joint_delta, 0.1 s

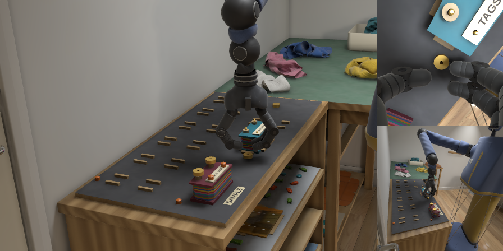R joints 100 18 -117 125 -65 -5 -25, 533 4 46, 0 0 -100, -77 -63 0, 22, tips 0 -23 159, 15 22 160, -15 22 160. Torso joints 703. Base. Camera -189 1099 617, 60 -72 -36, -78 -62 -6

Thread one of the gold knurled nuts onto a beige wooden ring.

R487501493494504487492499t500500500i500500500m500500500 B500500500
